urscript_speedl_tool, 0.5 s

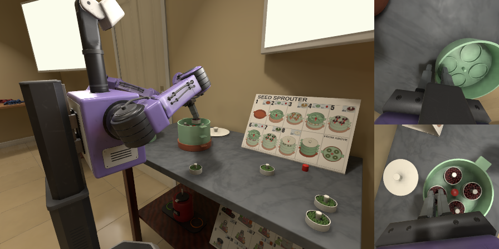R 41 240 996, 37 93 -9, -24 0 -97, 11. L -211 338 1074, 0 100 0, -98 0 -21, 26. Base. Camera 396, -1 28 96, 100 4 0

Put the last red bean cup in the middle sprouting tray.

speedl(in_tool([-0.012, 0.000, 0.030, 0.00, 0.00, 0.00]), a=5) # right
rq_move(254) # right
speedl(in_tool([0.002, 0.000, 0.021, 0.00, 0.00, 0.00]), a=5) # left
rq_move(183) # left
set_base([0.000, 0.000, 0.000])
